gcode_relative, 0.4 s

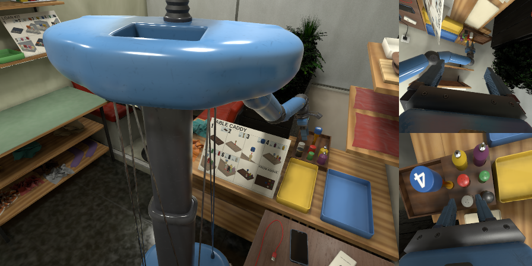R 546 -623 138, -11 -33 -94, -94 35 -1, 46. L 511 -86 437, -3 -85 -53, 100 -4 0, 94. Base. Camera -675 -169 915, 82 12 -56, 16 -99 2

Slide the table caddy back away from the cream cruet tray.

T1 G91 G1 X0.4 Y1.9 Z4.3 A1.1 B-0.7 C-3.3 S39.7
